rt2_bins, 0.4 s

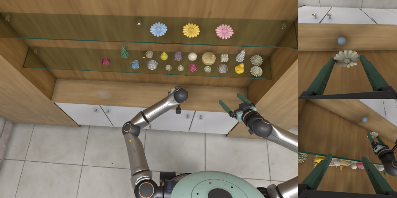R 478 -114 400, 74 36 -58, -43 90 0, 80. L 583 125 197, 44 7 -90, -12 99 2, 68. Camera 15 156 1480, 38 9 -92, 8 -99 -6

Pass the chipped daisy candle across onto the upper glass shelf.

0 129 137 123 133 120 141 0 104 91 167 127 128 70 59
